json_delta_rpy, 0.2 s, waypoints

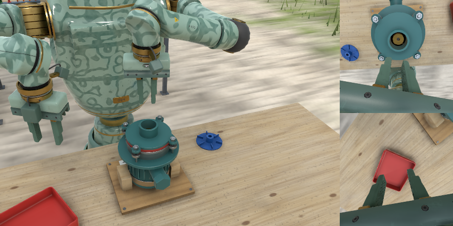R 457 -253 242, -1 0 -100, 53 85 -1, 42. L 428 4 278, 1 0 -100, -31 -95 -1, 20. Base. Camera 1072 -221 720, -74 34 -58, 39 92 4

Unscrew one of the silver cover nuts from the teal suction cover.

{"right": {"position": {"x": 0.2, "y": 0.6, "z": 0.0}}, "left": {"position": {"x": -11.8, "y": -32.5, "z": -13.3}, "rotation": {"roll": 0.0, "pitch": 0.1, "yaw": -25.2}}, "base": {"forward": 0.1, "left": 0.0, "turn_left": 0.0}}
